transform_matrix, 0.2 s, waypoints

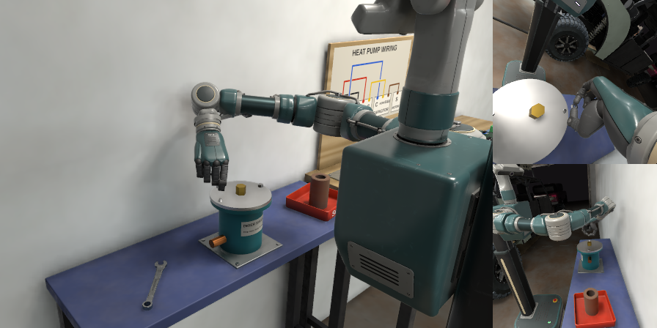R 510 3 963, -5 3 -100, -85 52 6, 2, tips 18 34 106, 19 58 108, 7 45 63, -10 43 56, -22 42 51. Camera -198 606 1407, 66 -65 -38, -69 -72 2
matrix: -0.525 -0.850 -0.050 0.510 -0.851 0.524 0.033 0.003 -0.002 0.060 -0.998 0.963; gripper: 0.002; thumb: 0.018 0.034 0.106; index: 0.019 0.058 0.108; middle: 0.007 0.045 0.063; ring: -0.010 0.043 0.056; little: -0.022 0.042 0.051

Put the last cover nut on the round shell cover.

matrix: -0.441 -0.896 -0.047 0.510 -0.898 0.440 0.024 -0.003 -0.001 0.053 -0.999 0.954; gripper: 0.000; thumb: 0.018 0.039 0.103; index: 0.020 0.052 0.105; middle: 0.007 0.044 0.063
